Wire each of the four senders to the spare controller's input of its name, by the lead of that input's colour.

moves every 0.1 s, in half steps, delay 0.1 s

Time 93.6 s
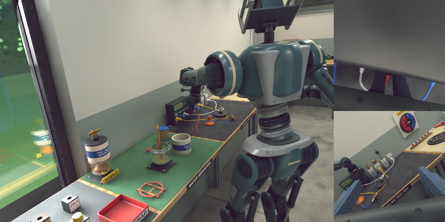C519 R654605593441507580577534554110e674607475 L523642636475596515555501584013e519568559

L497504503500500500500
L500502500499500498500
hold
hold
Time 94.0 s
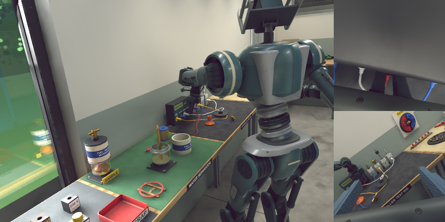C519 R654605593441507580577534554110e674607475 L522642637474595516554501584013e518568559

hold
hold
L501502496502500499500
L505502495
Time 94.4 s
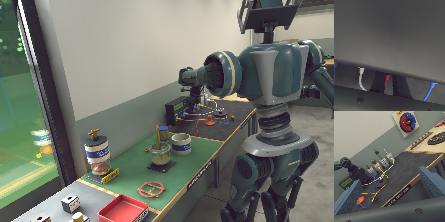C519 R654605593441507580577534554110e674607475 L522642637474595516554501584013e518568559

L507502494
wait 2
L505502495
L499502498
L496502501
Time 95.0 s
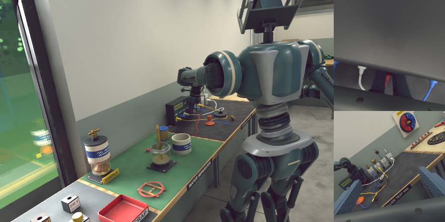C519 R654605593441507580577534554110e674607475 L522642637474595518554499584013e517567558

L492502502
L489502505
L486502508
L482502511
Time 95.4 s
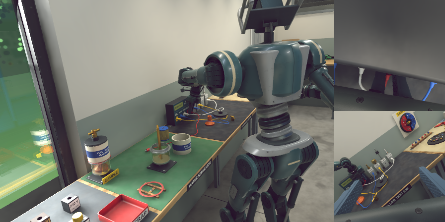C519 R654605593441507580577534554110e674607475 L522642637474595517554500584013e518568559

L477502513
L473502516
L470502519
L466502520
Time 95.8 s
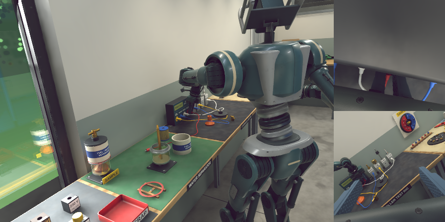C519 R654605593441507580577534554110e674607475 L522642637474595517554500584013e518568559

L463502523
L497506505
hold
hold
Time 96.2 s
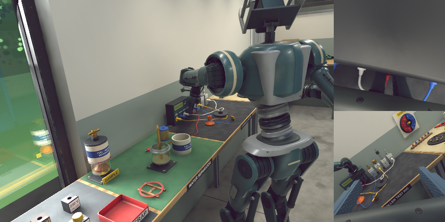C519 R654605593441507580577534554110e674607475 L522642637473594518554499584013e518568559

hold
hold
hold
L501506502
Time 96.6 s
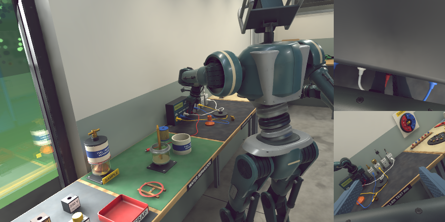C519 R654605593441507580577534554110e673607475 L522642637473594518554500584013e518568559

L504506499
L506506498
hold
hold
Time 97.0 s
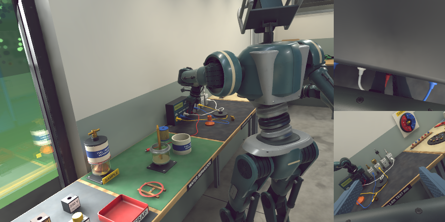C519 R654605593441507580577534554110e674607475 L522642637473594518554500584013e517567559

L500500500500500500500
hold
hold
hold
L500500500500500500519
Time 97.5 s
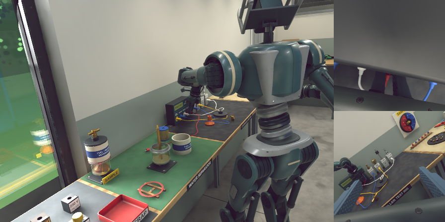C519 R654605593441507580577534554110e674607475 L522642637473594518554500584013e517567559

hold
L500500500
hold
L504496499
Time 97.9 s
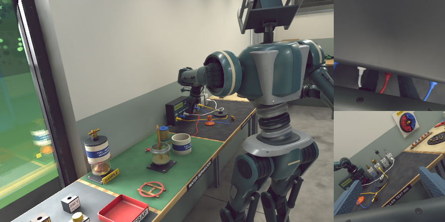C519 R654605593441507580577534554110e674607475 L522642637473594518554500584032e517567559

L511484495498500499500
L518466489
L525446485
L528434482
